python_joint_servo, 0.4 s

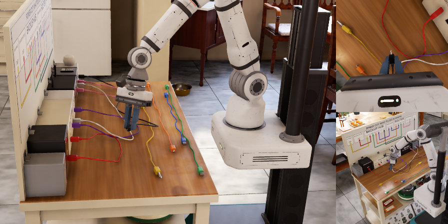R joints -20 17 118 18 34 -52, 505 203 837, 14 23 -96, 85 -53 0, 14. Torso joints 347. Base. Camera 555 1654 1471, -11 -92 -37, -99 11 3
arm.servo_j([-0.351, 0.297, 2.066, 0.309, 0.585, -0.901])
arm.gripper.move(0.014)
torso.move(0.347)
base.move(0.000, 0.000, 0.000)

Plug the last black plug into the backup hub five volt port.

arm.servo_j([-0.244, 0.340, 1.998, 0.217, 0.568, -0.617])
arm.gripper.move(0.000)
